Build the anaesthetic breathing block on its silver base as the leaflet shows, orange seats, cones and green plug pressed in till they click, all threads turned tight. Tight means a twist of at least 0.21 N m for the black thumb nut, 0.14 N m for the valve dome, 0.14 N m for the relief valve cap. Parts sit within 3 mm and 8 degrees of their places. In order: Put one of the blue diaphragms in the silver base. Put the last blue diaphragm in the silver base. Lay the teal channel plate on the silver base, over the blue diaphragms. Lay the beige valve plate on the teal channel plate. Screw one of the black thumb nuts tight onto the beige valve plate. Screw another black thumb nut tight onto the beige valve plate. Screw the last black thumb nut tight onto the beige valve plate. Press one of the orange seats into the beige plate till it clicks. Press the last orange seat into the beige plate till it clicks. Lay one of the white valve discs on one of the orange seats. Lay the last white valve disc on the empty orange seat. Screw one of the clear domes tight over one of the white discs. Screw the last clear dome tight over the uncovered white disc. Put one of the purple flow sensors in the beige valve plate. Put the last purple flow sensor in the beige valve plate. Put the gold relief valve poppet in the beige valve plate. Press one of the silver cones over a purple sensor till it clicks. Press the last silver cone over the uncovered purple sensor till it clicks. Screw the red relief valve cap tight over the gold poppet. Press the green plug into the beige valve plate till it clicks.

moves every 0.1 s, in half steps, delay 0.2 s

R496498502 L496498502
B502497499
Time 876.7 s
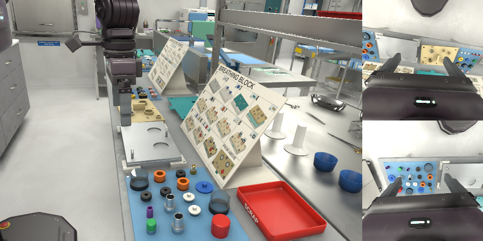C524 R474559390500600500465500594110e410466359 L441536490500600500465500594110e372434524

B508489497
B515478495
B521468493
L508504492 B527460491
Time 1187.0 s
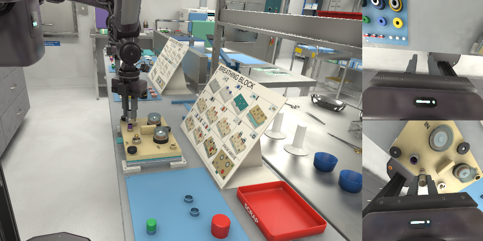C524 R465592461500600500592500460021e479480401 L436577550500600500528500404027e366493564

R498518496
R498508496500508500500
R498502498500546500500
R498504496500588500500
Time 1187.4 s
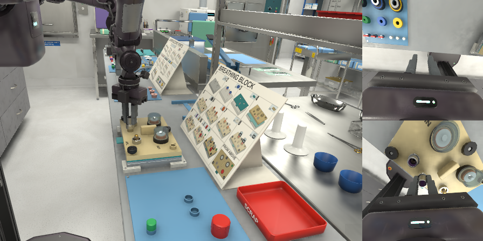C524 R465597461500600500591500459021e479483402 L436577550500600500528500404027e366493564

R500506496500606500500e507534488
R500506494500608500500
R500506494498608500500
R500508494498610500500
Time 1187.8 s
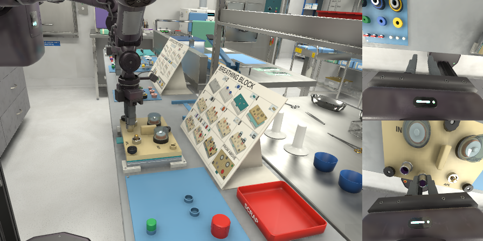C524 R465597461500600501548501412021e481488399 L436577550500600500528500404027e366493564

R498508494498610500500e502534496
R498510494498610500500
R498510494500610500500
R498510492500602502500
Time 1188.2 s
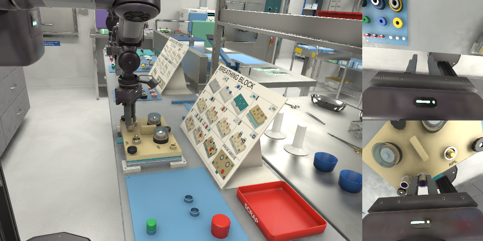C524 R466597461501600500467501406021e482496396 L436577550500600500528500404027e366493564

R498510494498562502500
R498510494498522502500
hold
hold
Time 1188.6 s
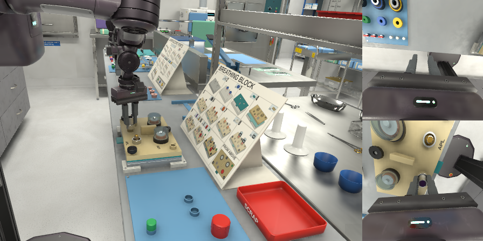C524 R466597461501600500420501440021e482502394 L436577550500600500528500404027e366493564

hold
R496502494500496502500
R496494494500488502500
R496490496500468500500
R498488498500444500500e501472514
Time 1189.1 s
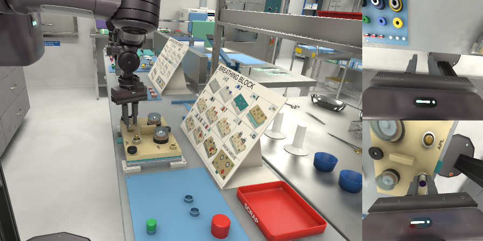C524 R466597461501600500420501440021e482502394 L436577550500600500528500404027e366493564

R498488500500426500500 Le504500500
R498488500500416500500
R500488498500410500500
R498490496500410500500
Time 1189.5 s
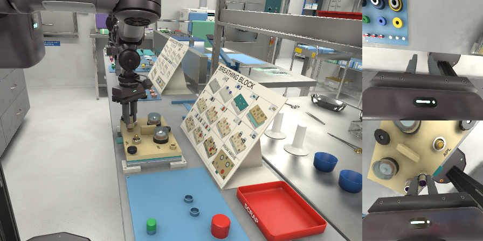C524 R465595461500600500449500414021e482497395 L436577550500600500528500404027e366494564

R500488498502410500500
R500488498500410500500
R498490498500410500500
R498490498500410500500
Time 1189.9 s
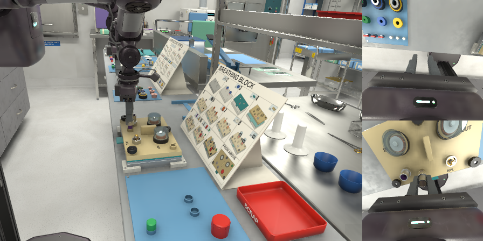C524 R466593461500600500516500401021e481490397 L436577550500600500528500404027e366493564

R498490498502414500500e492464510
R498490498502422500500e492470510
R500492498500444500500e494480508
R500494498500466500500
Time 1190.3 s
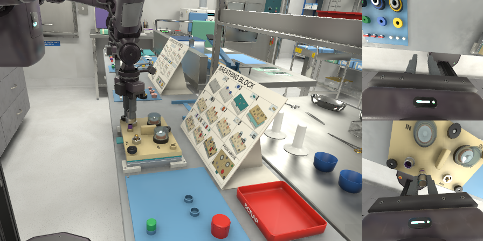C524 R465591461500600500575500434021e480483399 L436577550500600500528500404027e366493564

R500496498500484500500
R498498498
hold
hold
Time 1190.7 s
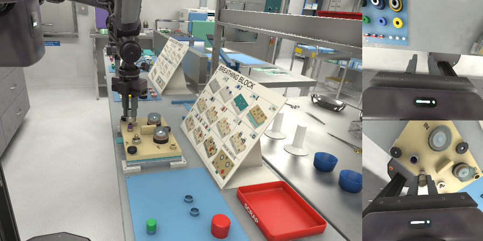C524 R466590461500600500591500460021e479480400 L436577550500600500528500404027e366493564

R498512498
R498524498
R498528496
R500526496
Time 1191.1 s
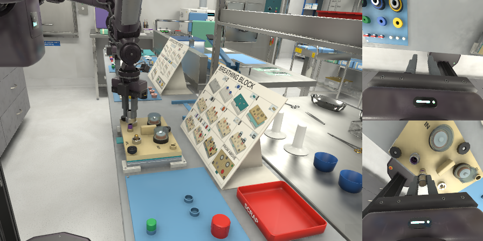C524 R465592461500600500591500459021e479481400 L436577550500600500528500404027e366493564

R500518498
R498508498502506500500
R498504496500546498500
R498502496500588500500
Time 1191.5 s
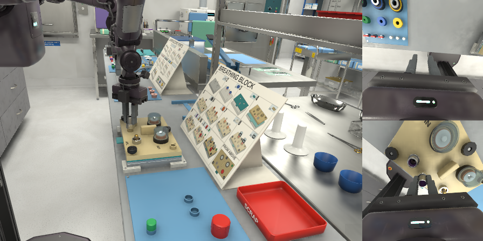C524 R466597461500600500591500459021e479484402 L436577550500600500528500404027e366493564

R500502496500604500500
R500502496500606500500e505534488
R498502496500608500500
R498500496500608500500
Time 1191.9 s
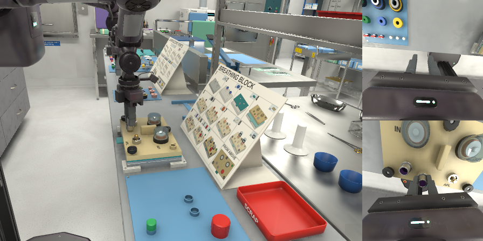C524 R466598461500600500547500412021e481491399 L436577550500600500528500404027e366493564

R498500496498608500500e502532492
R498500496498608500500 Le506496500
R498500496498608498500
R498500494500600498500e500518494
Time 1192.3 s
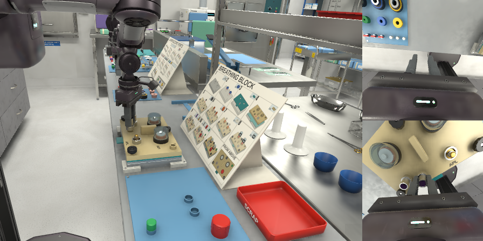C524 R465598461500600500466500406021e482498396 L436577550500600500528500404027e366494564

R498500496500562500500
hold
hold
R498500496500500500500
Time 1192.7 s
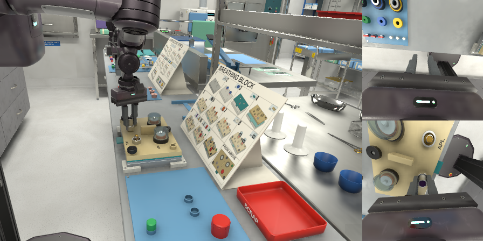C524 R465598461500600500420500440021e482502394 L436577550500600500528500404027e366493564

hold
hold
R498504496
R500512498
R500516496
